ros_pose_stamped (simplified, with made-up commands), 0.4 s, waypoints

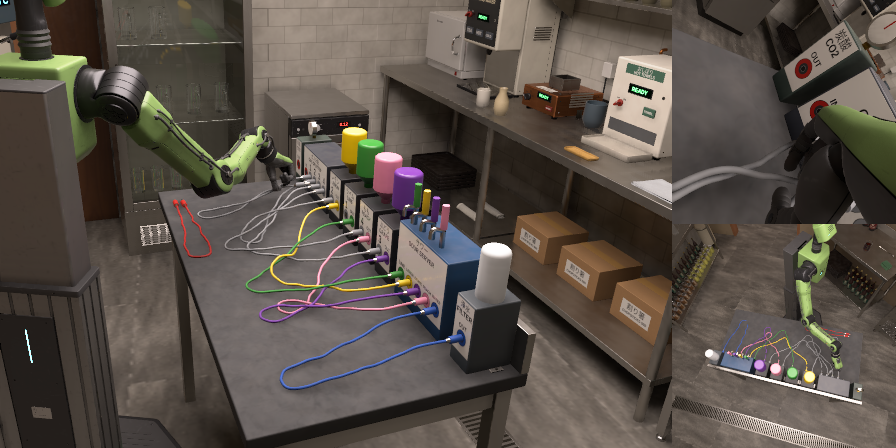R 611 -443 51, -10 -26 -96, 93 -36 0, 10, tips 17 29 107, 18 64 108, 7 44 74, -10 40 66. Base. Camera -1307 -748 845, 90 6 -42, 9 -100 4
pose: {position: {x: 0.6114, y: -0.4426, z: 0.0510}, orientation: {x: 0.815, y: 0.562, z: -0.114, w: 0.080}}
gripper: {position: 0.0098}
thumb: {thumb_x: 0.0175, thumb_y: 0.0291, thumb_z: 0.1066}
index: {index_x: 0.0178, index_y: 0.0643, index_z: 0.1077}
middle: {middle_x: 0.0067, middle_y: 0.0435, middle_z: 0.0741}
ring: {ring_x: -0.0099, ring_y: 0.0401, ring_z: 0.0665}
base: {forward: 0.0000, left: 0.0000, turn_left: 0.000}

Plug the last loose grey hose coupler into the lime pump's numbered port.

pose: {position: {x: 0.6111, y: -0.4416, z: 0.0468}, orientation: {x: 0.816, y: 0.562, z: -0.115, w: 0.076}}
thumb: {thumb_x: 0.0175, thumb_y: 0.0289, thumb_z: 0.1067}
index: {index_x: 0.0178, index_y: 0.0637, index_z: 0.1077}
middle: {middle_x: 0.0064, middle_y: 0.0431, middle_z: 0.0742}
ring: {ring_x: -0.0099, ring_y: 0.0401, ring_z: 0.0666}
base: {forward: 0.0001, left: 0.0000, turn_left: 0.000}
